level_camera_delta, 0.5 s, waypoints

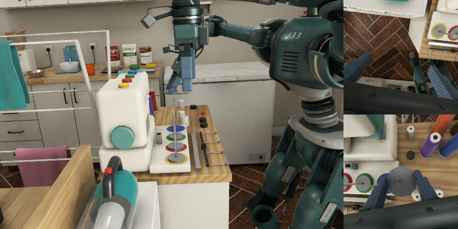R -21 303 1170, -49 87 -10, -21 0 98, 51. L 32 151 664, 0 100 0, 13 0 99, 110. Base. Camera 480, -2 33 94, 100 5 0

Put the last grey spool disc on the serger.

R511477434500505499495 L500500500 B500500500
